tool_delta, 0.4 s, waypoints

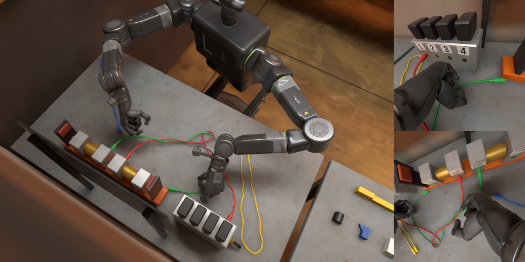R -170 969 483, 82 54 -21, -57 71 -42, 15, tips 18 26 106, 17 68 108, 6 43 74, -10 40 66, -21 39 60. L 35 1076 271, -42 91 -5, -13 0 99, 15, tips 17 -25 107, 17 -68 108, 6 -43 74, -10 -40 66, -21 -39 60. Base. Camera 1943, 2 90 44, 100 -2 0

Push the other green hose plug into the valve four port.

R500500500500500500501t500500500i500500500m500500500r500500500l500500500 L565545511501498498501t500500500i500500500m500499499r500500500l500500500 B500500500
